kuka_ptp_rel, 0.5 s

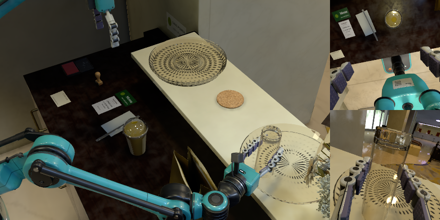R joints 33 62 118 90 53 -90, 861 -478 108, 94 34 0, 34 -94 0, 53. L joints -13 34 63 0 90 13, 609 46 282, 0 0 -100, 0 -100 0, 116. Torso joints 252. Camera 271 -1010 952, 33 66 -67, 88 -48 -4

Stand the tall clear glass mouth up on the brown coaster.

R: PTP_REL {A1 -0.05, A2 -3.79, A3 -4.78, A4 0.01, A5 -0.05, A6 -0.02}
R: GRIP(38.3)
L: PTP_REL {A1 0.02, A2 -0.11, A3 0.06, A4 0.01, A5 -0.01, A6 -0.02}
